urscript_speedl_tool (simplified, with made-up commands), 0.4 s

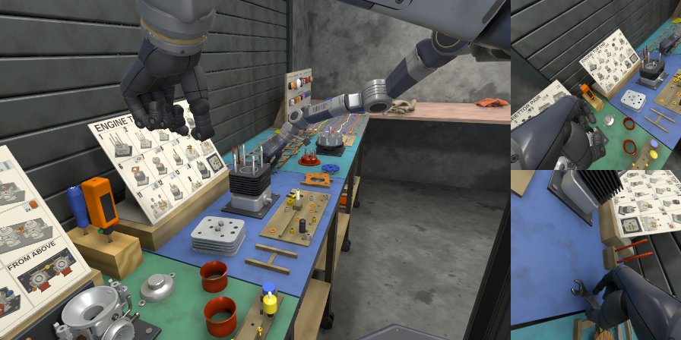R 40 448 1145, -19 94 30, -85 0 -53, 14, tips 15 27 125, 15 67 126, 7 44 74, -10 40 66, -21 39 59. L -88 101 364, 12 98 13, 72 0 -70, 8, tips 17 -31 106, 18 -63 107, 7 -44 74, -10 -40 66, -22 -39 59. Base. Camera 457, -1 37 93, 100 4 0

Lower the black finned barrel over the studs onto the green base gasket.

right: speedl(in_tool([0.000, 0.000, 0.000, 0.00, 0.00, 0.00]), a=5)
right: rq_move(249)
right: set_thumb([-0.001, 0.008, 0.001])
right: set_index([0.002, -0.011, 0.001])
right: set_middle([0.000, 0.000, 0.000])
right: set_ring([0.000, 0.000, 0.000])
right: set_little([0.000, 0.000, 0.000])
left: speedl(in_tool([0.000, 0.000, 0.000, 0.00, 0.00, 0.00]), a=5)
left: rq_move(236)
left: set_thumb([0.000, 0.000, 0.000])
left: set_index([0.000, 0.000, 0.000])
left: set_middle([0.000, 0.000, 0.000])
left: set_ring([0.000, 0.000, 0.000])
left: set_little([0.000, 0.000, 0.000])
set_base([0.000, 0.000, 0.000])
